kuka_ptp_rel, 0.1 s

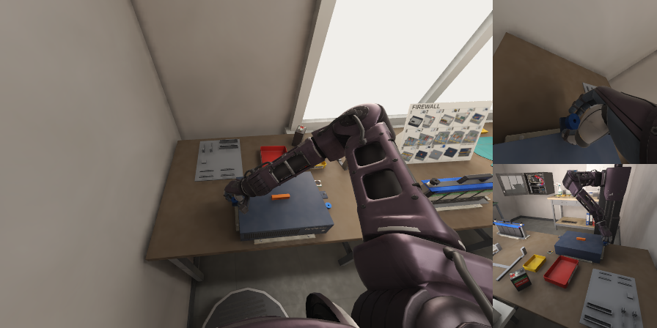R joints 95 30 -136 111 25 -29 82, 455 -41 102, -1 -2 -100, 72 70 -2, 27, tips 13 19 104, 20 59 106, 5 59 105, -8 34 55, -17 32 49. Torso joints 768. Base. Head -12 48. Camera 128 -17 668, 65 -14 -74, -21 -98 0

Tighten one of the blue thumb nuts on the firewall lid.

PTP_REL {A1 0.20, A2 -0.19, A3 -0.29, A4 -0.33, A5 0.72, A6 1.07, A7 -1.31}
GRIP(27.7)
SET_little({little_x -0.3, little_y -0.1, little_z 1.1})
